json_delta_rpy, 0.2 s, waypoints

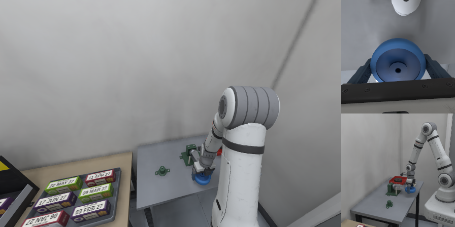R 400 -58 64, 0 1 -100, 19 -98 -1, 100. Camera 14 146 744, 86 -3 -52, -4 -100 0

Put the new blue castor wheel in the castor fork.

{"arm": {"position": {"x": 25.1, "y": -10.7, "z": -0.7}, "rotation": {"roll": -0.4, "pitch": 0.0, "yaw": 0.0}, "grip": 0.82}}
